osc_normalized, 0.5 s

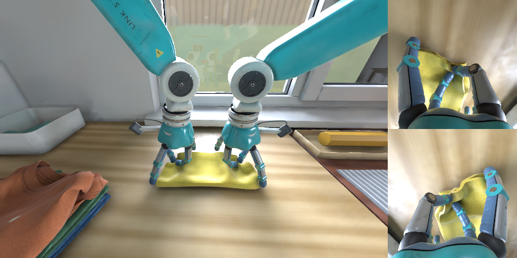R 439 -112 15, 5 -7 -100, -55 83 -8, 2, tips 0 -9 120, 76 0 122, 0 7 119, -75 0 122. L 444 47 15, 6 8 -100, 60 80 10, 2, tips 0 9 120, 77 0 121, 0 -6 119, -75 0 121. Base. Head 0 30. Camera 167 0 275, 87 0 -50, 0 -100 0

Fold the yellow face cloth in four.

[-0.002, -0.002, 0.026, 0.000, 0.000, 0.000, 1.00, 0.000, 0.000, 0.000, 0.000, 0.000, 0.000, 0.000, 0.000, 0.000, 0.000, 0.000, 0.000, -0.007, 0.004, 0.030, 0.000, 0.000, 0.000, 1.00, 0.000, 0.000, 0.000, -0.005, 0.000, -0.004, 0.000, 0.000, 0.000, 0.000, 0.000, 0.000, 0.000, 0.000, 0.000, 0.000, 0.000]
